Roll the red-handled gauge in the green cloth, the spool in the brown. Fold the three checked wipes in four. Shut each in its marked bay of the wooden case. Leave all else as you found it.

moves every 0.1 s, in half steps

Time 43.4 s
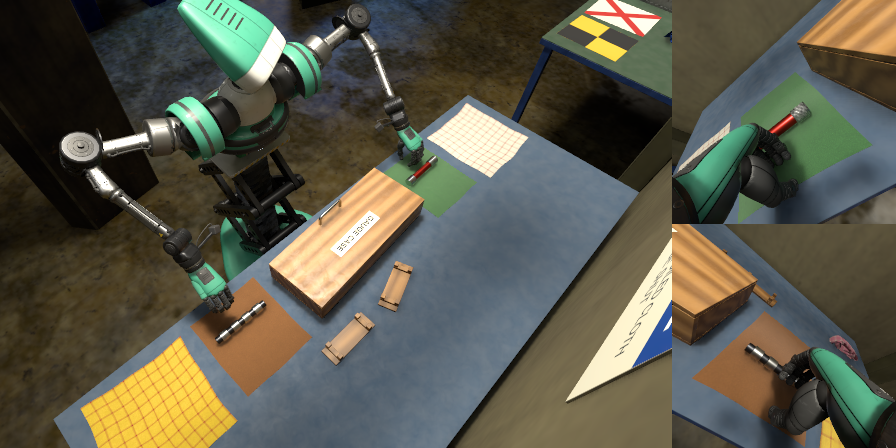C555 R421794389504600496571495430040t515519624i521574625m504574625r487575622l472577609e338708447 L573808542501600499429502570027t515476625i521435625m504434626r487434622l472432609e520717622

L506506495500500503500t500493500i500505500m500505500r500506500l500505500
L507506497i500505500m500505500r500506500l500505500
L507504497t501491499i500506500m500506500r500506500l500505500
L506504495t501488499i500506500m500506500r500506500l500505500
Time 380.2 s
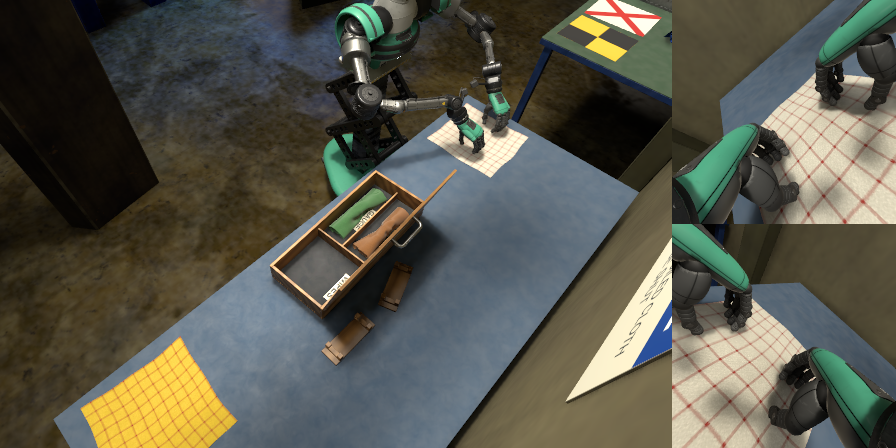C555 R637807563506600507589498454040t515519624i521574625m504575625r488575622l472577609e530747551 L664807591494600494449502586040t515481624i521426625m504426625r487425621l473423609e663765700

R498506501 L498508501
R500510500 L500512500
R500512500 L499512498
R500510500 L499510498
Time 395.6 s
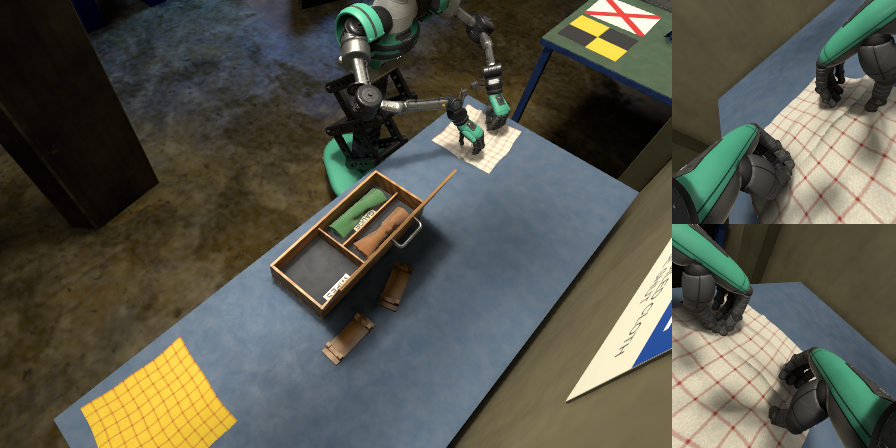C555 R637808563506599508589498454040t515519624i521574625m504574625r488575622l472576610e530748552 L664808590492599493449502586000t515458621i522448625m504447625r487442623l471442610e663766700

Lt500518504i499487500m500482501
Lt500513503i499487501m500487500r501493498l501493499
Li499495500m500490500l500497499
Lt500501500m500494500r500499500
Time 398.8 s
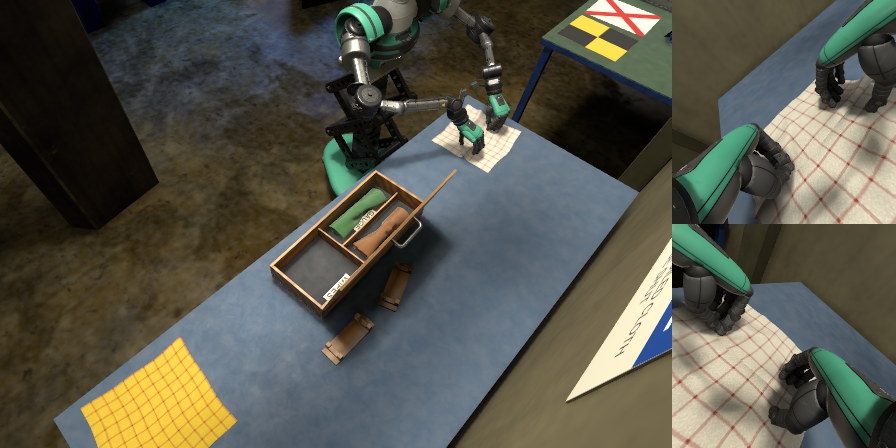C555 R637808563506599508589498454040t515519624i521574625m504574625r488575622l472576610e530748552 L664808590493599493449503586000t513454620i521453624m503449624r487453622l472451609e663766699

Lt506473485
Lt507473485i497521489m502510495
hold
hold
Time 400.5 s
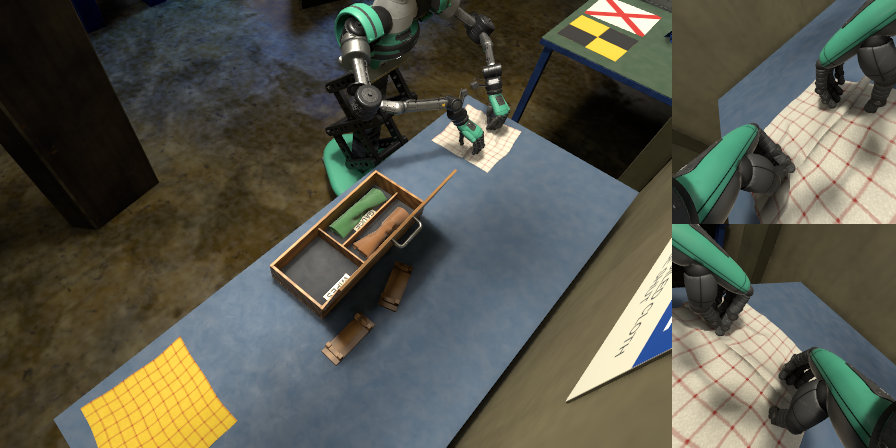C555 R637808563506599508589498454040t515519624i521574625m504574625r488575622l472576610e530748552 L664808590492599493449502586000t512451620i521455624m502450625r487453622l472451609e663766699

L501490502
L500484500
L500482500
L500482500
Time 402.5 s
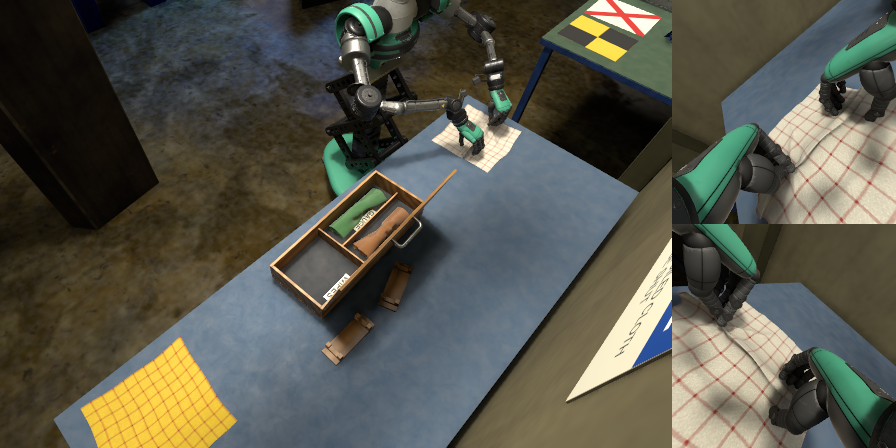C555 R637809563507599508589497454040t514519624i521574625m504574625r488575622l472576610e530748552 L664803590492599493449502586000t512451620i521456624m502450626r487453622l472451609e664765699

Rt501500500
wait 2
Rt501505500i500496500m500495500r500495500l500496500
hold
R498504501m500495500r500495500
Rt501505500i500496500m500495500r500495500l501495500
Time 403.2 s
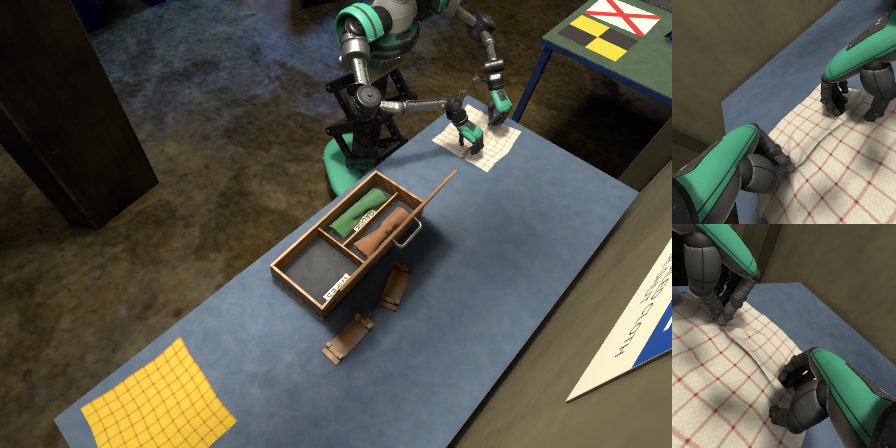C555 R637809563507599508589497454034t515521624i521571625m504569625r488570622l472572610e530748552 L664803590492599493449502586000t512451620i521456624m502450626r487453622l472451609e664765699

Rt501505500m500495500r500495500l501495500
Ri500496500m500495500r500495500l500495500
Rt500506500i500496500m500495500r500495500l500495500
Rt500502500m500495500r500495500l500494500
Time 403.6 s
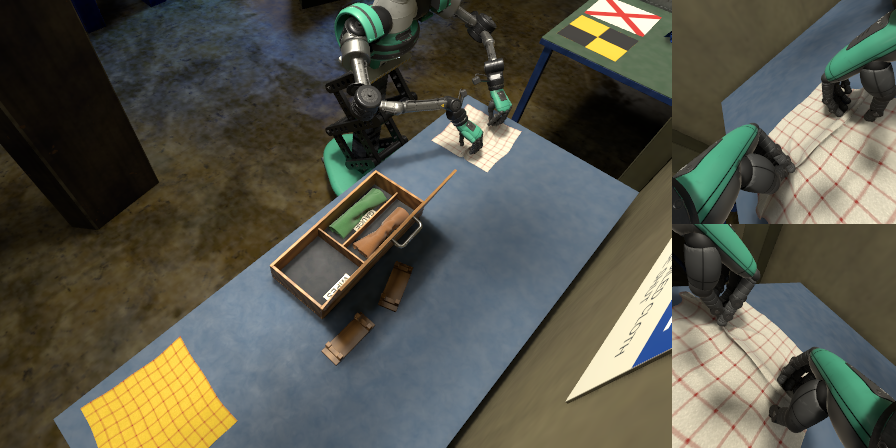C555 R637809563507599508589497454029t514521625i521566625m504564626r488563622l472566610e530748552 L664803590492599493449502586000t512451620i521456624m502450626r487453622l472451609e664765699

Ri500496501m500495500r500495500l500494500
Ri500496500m500494499r500494500l500494500
Ri500495500m500494499r500494500l500494500
Ri500494500m500494500r500494500l500494500
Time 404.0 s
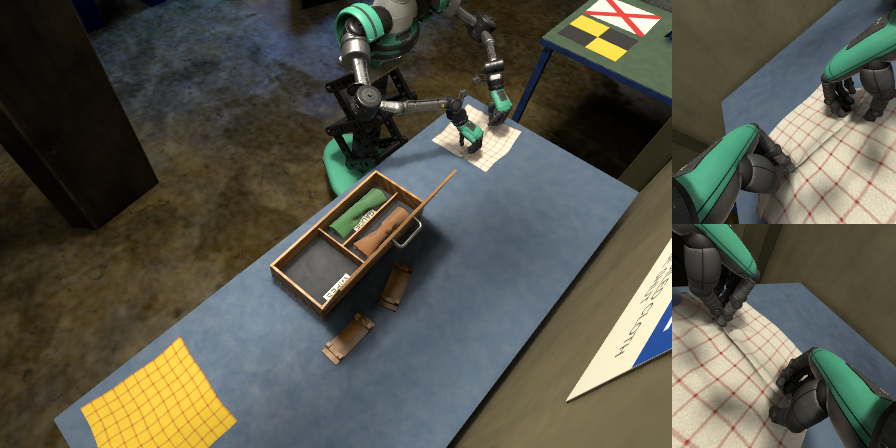C555 R637809563507599508589497454024t514520625i521561625m504558625r488556622l472558610e530748552 L664803590492599493449502586000t512451620i521456624m502450626r487453622l472451609e664765699

R500504500i500495500m500495500r500494500l500494499
Ri500495500m500495500r500494500l500494499
Ri500494500m500494500r500494500l500494500
Ri500494500m500494500r500495500
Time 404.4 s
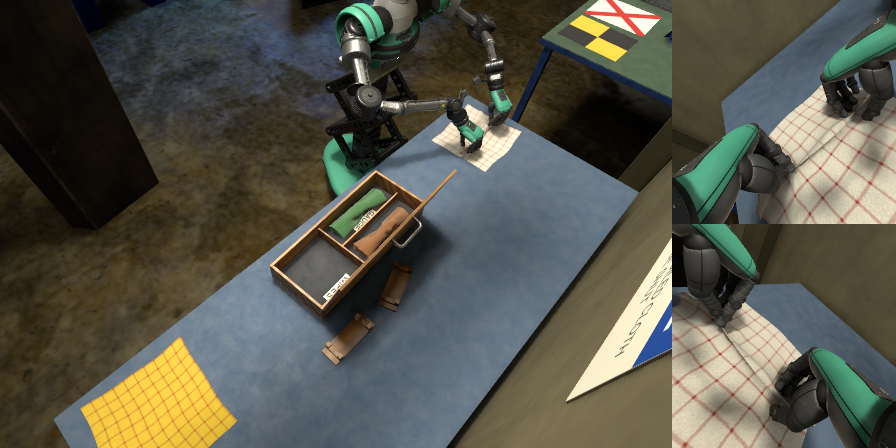C555 R638809563508599507589497454017t515522625i521555626m504554626r488549622l472551609e530748552 L664803590492599493449502586000t512451620i521456624m502450626r487453622l472451609e664765699

R497506503i500494499m500500499l501497500
Ri500493498m500501499
Rt501513498i499495498m500497498
Rt503528492i498489495m501492497
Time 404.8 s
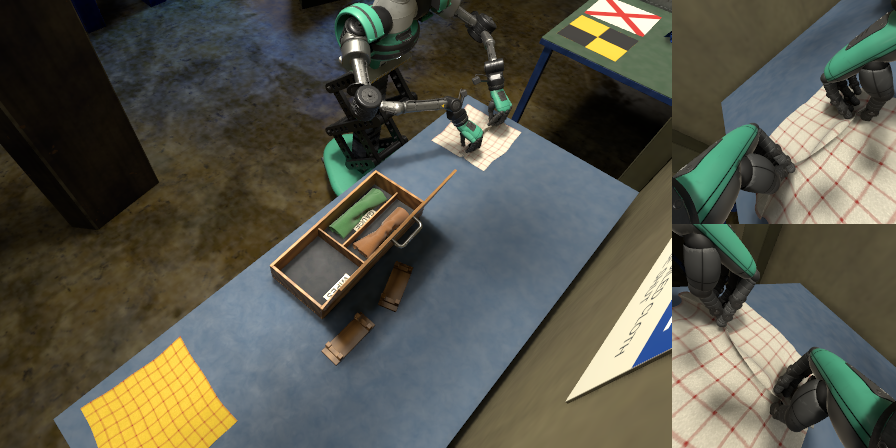C555 R637809563507599507589497454007t515528624i521549625m504552624r488547622l473549609e530749552 L664803590492599493449502586000t512451620i521456624m502450626r487453622l472451609e664765699

Rt505540484i498483491m501488495
Rt505535482i498482490m501489495
Ri499481491m500490496
R497506500t505533483i498480490m500490496
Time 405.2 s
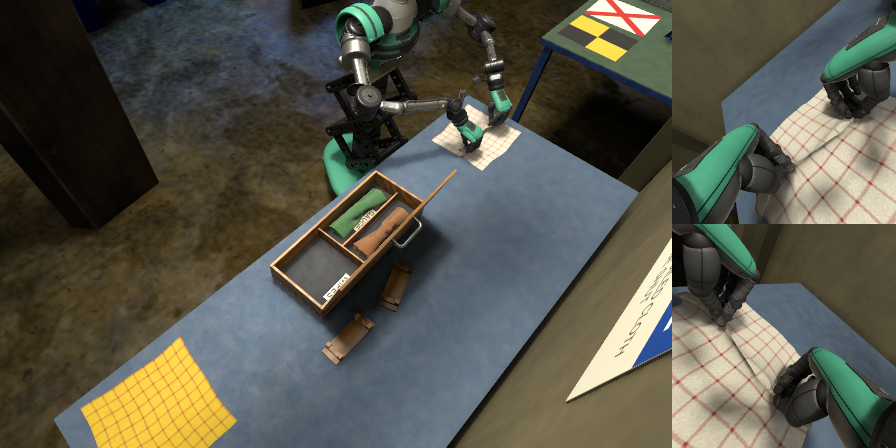C555 R637809563508599507589497454000t515537622i521548625m505547624r488547622l473549609e530749552 L664803590492599493449502586000t512451620i521456624m502450626r487453622l472451609e664765699

Rt504534483i497479490m500489495
Rt505533483i497478489m501489495
Rt505534483i497477488
Rt505535482
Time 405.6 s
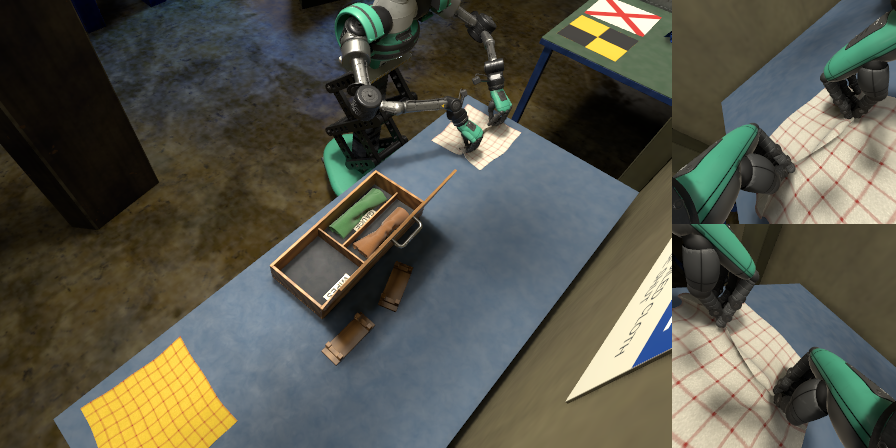C555 R638809563508599508589497454000t515538623i521548625m504545624r488547622l473549609e530749552 L664803590492599493449502586000t512451620i521456624m502450626r487453622l472451609e664765699

R496506501
hold
Rt505535481
hold
R497506500
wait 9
R497500500 L500498500
R499492498 L502494499
R500484497 L503490497
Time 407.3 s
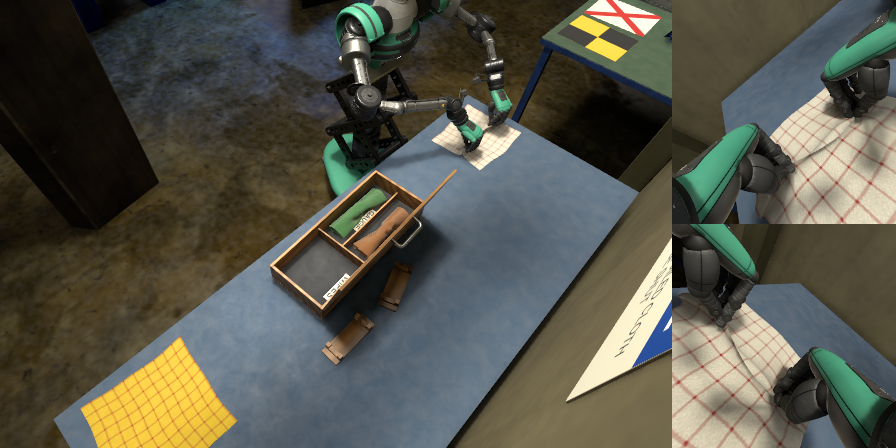C555 R637808563507599508589497454000t515539623i521548625m504545625r488547622l473549609e530748552 L664802590492599493449502586000t512451620i521456624m502450626r487453622l472451609e664765699

R502474499 L503486497
R503470497 L504486499502500499500
R503470497498500501500 L504486499
R502472496500500503500 L503488497
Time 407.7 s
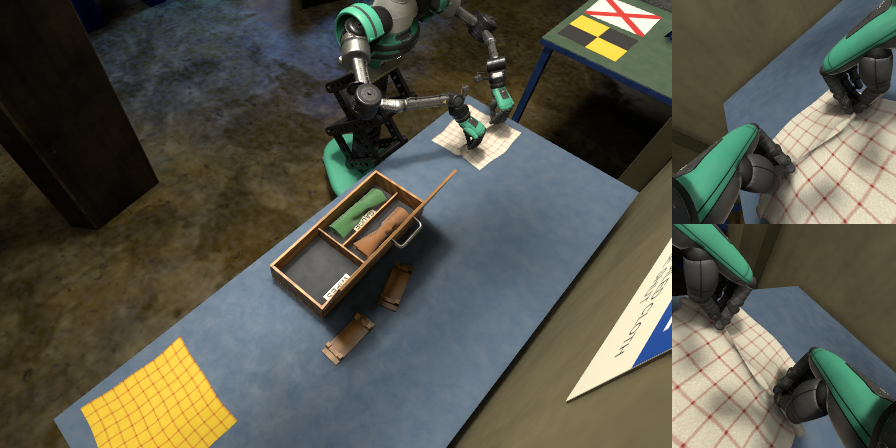C555 R638803562507599507589497454000t515539623i521548625m504545625r488547622l473549609e530746551 L665800590493600494449502586000t512451620i521456624m502450626r487453622l472451609e664764698

R503472497 L503486497
R503476497 L503488497
R502482499 L502492499502500499500
R499490498498502501500 L500496500
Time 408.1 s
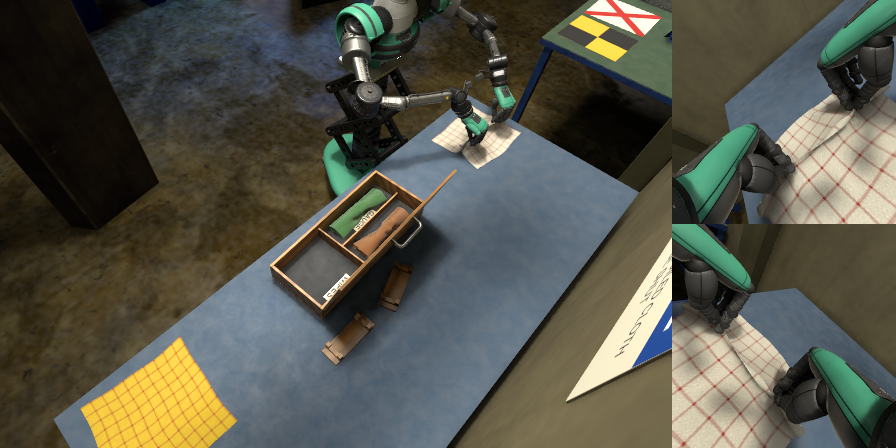C555 R638798561506600507589498454000t515539623i521548625m504545625r488547622l473549609e530744551 L665798589493600494449502586000t512451620i521456624m502450626r487453622l472451609e665763697

hold
R500500500500500500500
hold
hold
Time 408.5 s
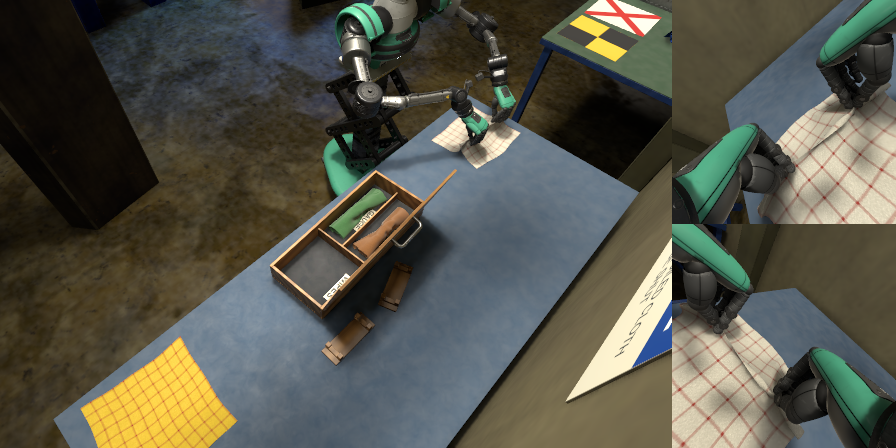C555 R638798561506600507589498454000t515539623i521548625m504545625r488547622l473549609e531744551 L665797589493600494449502586000t512451620i521456624m502450626r487453622l472451609e665763697

hold
R502496499 L502496499
R503490497 L505490496
R508478494499500498500 L508478494499500498500
R510470490497500497500 L510470490496500498500
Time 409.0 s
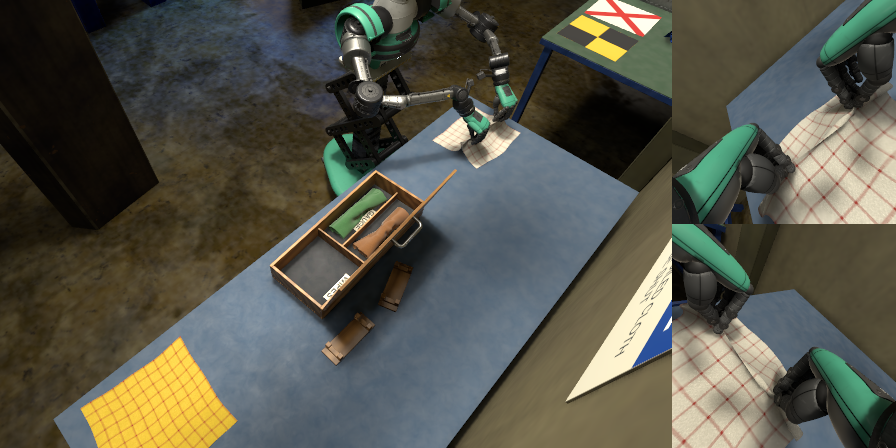C555 R639795560507600507589497454000t515539623i521548625m504545625r488547622l473549609e531744551 L666795588494600494449502586000t512451620i521456624m502450626r487453622l472451609e665763696

R511460488497500497500 L511460488495502497500
R513456487497500497500e507478497 L513456487
R514456486496500498500 L511454486497500497500
R515456483495500497500 L513456484496500495500
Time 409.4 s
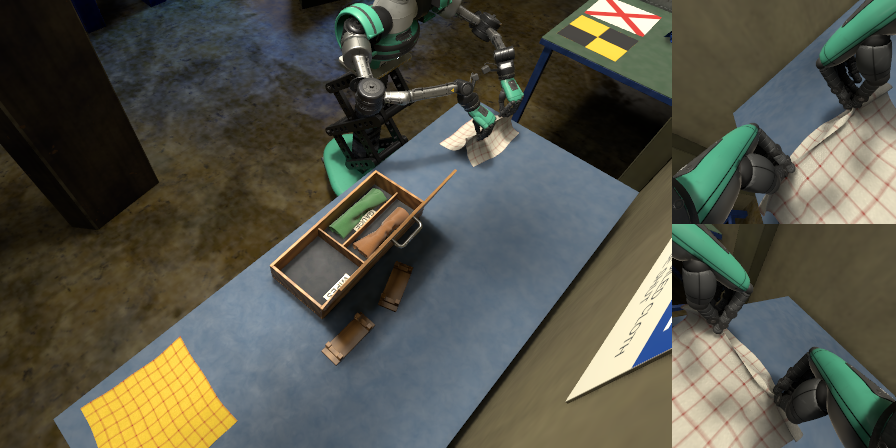C555 R642788558508600505588495454000t515539623i521548625m504545625r488547622l473549609e532740550 L669787586496600492449505586000t512451620i521456624m502450626r487453622l472451609e666760693

R514454486496500495500 L515456483496500495500
R514454486496500495500 L516454485495500497500
R514456486496500495500 L514454486495500497500
R516456485496500495500 L513456484495500494500e507480487
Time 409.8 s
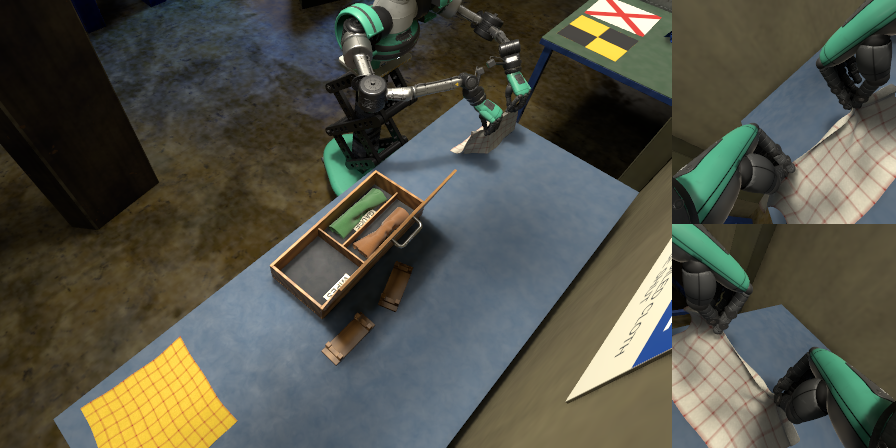C555 R646777554512599502588490454000t515539623i521548625m504545625r488547622l473549609e534737550 L672777582499599488450510586000t512451620i521456624m502450626r487453622l472451609e667757690

R516458485495500494500 L515456483495500494500
R515456483493500495500 L515458483495500494500
R513460484493500495500 L513462487495500497500
R511466488496500495500 L511466488495500497500
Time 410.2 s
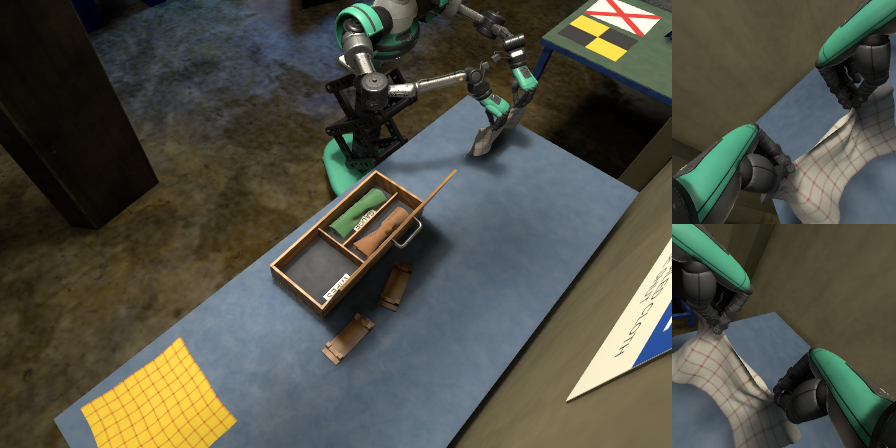C555 R649769550515599498588485454000t515539623i521548625m504545625r488547622l473549609e536734550 L675769579502599484450515585000t512451620i521456624m502450626r487453622l472451609e668754687

R508476494496500495500 L508474491496500495500
R506484495e500488500 L505484493
R503492497 L503492497
hold
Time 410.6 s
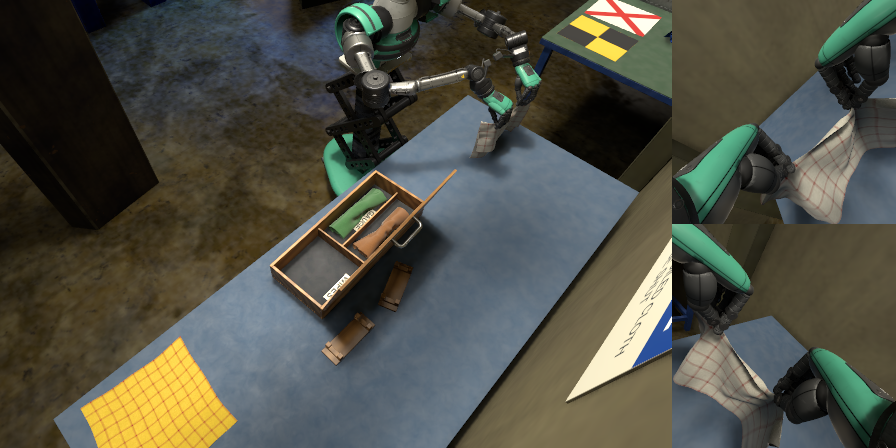C555 R650766549517599497588483455000t515539623i521548625m504545625r488547622l473549609e537732550 L677766577504599483450517585000t512451620i521456623m502450626r487453622l472451609e668752686

hold
hold
hold
hold
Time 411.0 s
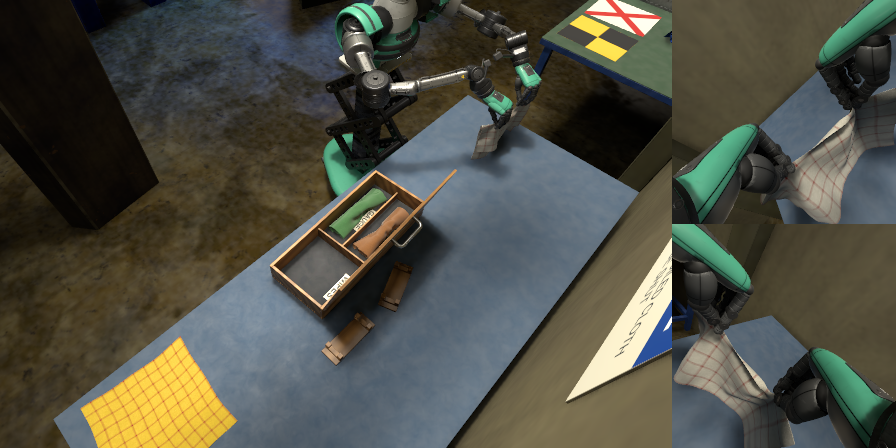C555 R650766549517599497588483455000t515539623i521548625m504545625r488547622l473549609e537732550 L677766577504599483450517585000t512451620i521456623m502450626r487453622l472451609e668752686

hold
hold
hold
hold
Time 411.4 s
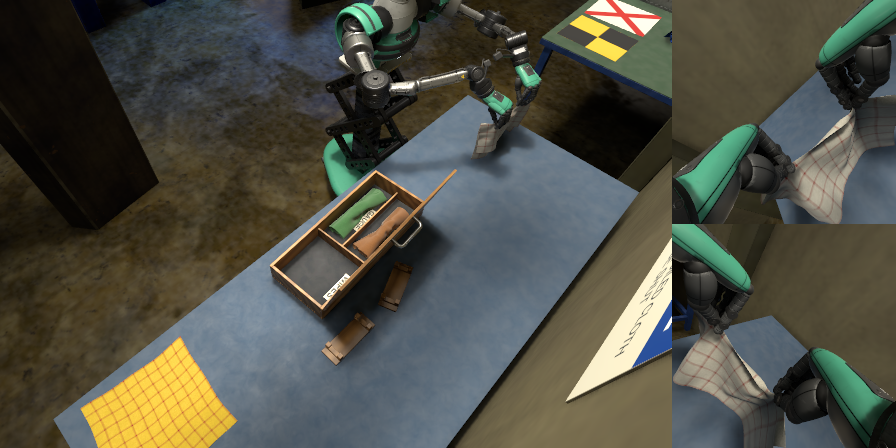C555 R650766549517599497588483455000t515539623i521548625m504545625r488547622l473549609e537732550 L677766577504599483450517585000t512451620i521456623m502450626r487453622l472451609e668753686

hold
hold
hold
hold
hold
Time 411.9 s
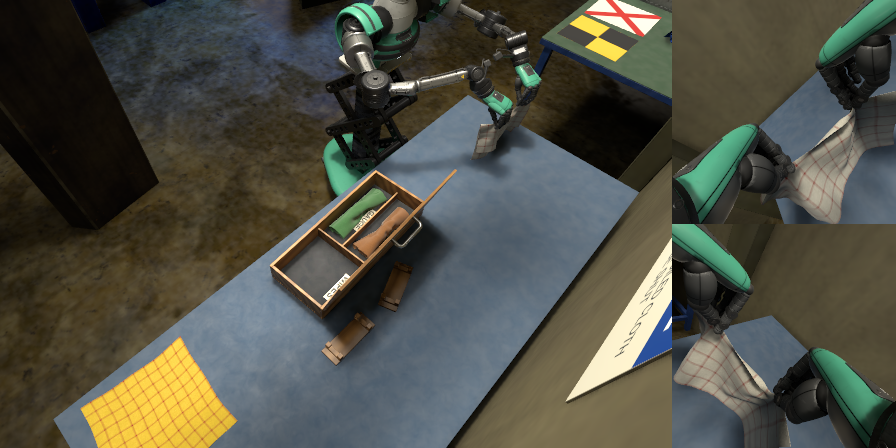C555 R650766549517599497588483455000t515539623i521548625m504545625r488547622l473549609e537732550 L677766577504599483450517585000t512451620i521456623m502450626r487453622l472451609e668753686

hold
hold
hold
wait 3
R502498496 L502498496
